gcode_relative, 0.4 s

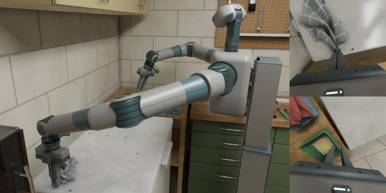R 675 -277 190, 38 -1 -93, 44 88 17, 25. L 635 626 20, 0 0 -100, -100 -9 0, 4. Base. Camera -35 1243 665, 38 -87 -30, -91 -40 1

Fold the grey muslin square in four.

T2 G91 G1 X-0.5 Y-0.7 Z0.9 A0.0 B0.0 C0.0 S0.0
